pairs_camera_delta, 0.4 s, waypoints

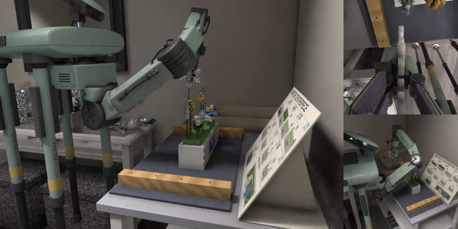R 78 -161 1132, -12 94 31, -43 23 -87, 5. Base. Camera 383, -3 -97 -22

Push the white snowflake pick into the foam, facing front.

position x=-35 y=+2 z=-80 rotation rx=+2.1 ry=+32.9 rz=+10.0 grip=-5 | base forward=+0 left=+0 turn_left=+0.0
